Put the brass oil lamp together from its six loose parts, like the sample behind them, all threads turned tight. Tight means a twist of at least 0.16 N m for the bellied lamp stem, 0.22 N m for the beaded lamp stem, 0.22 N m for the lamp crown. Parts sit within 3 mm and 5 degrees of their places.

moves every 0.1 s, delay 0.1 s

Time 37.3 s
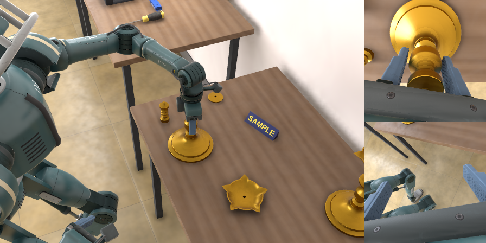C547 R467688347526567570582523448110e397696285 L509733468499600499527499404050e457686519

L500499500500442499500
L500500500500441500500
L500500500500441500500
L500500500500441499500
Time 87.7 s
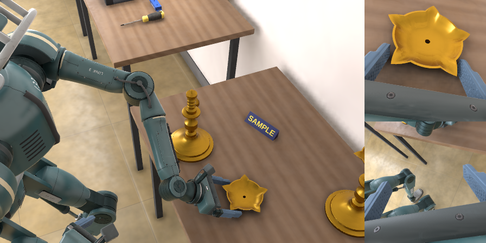C547 R467688347526567570582523448110e397696285 L543754415582553522525500403103e471688461

L500500500500500500460
L500500500500500500460
L500500500500500500460
L500500500500500500460
L500500500500500500460
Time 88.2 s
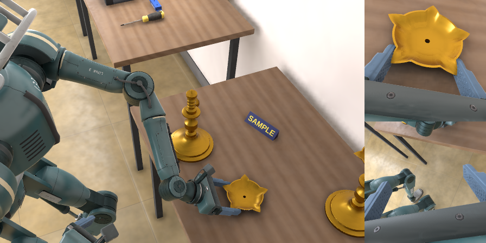C547 R467688347526567570582523448110e397696285 L543754415582553521525500403086e471688461

L500500500500500500490
L500500500500500500490
L500500500500500500490
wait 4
L500493500500501500500
L500484500500503501500
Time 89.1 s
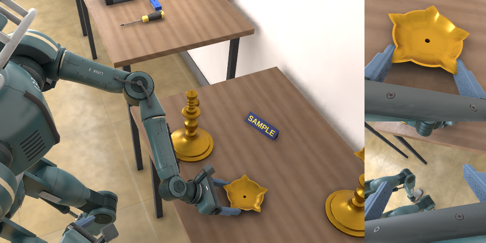C547 R467688347526567570582523448110e397696285 L543754414582553521525500403085e471688461

L501469500501508501500
L499459500501514502500
L498449503500518503500
Re500500500 L496442505500521503500e501452545
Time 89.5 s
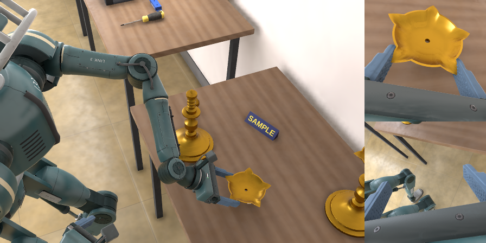C547 R468688347526567570582523448110e397696285 L542740414582557508509501400085e474679470

L493440509501522502500e494451549
L490441513501523501500e487456552
L486445520500523500500e480461554
L483448526499522500500e472463556
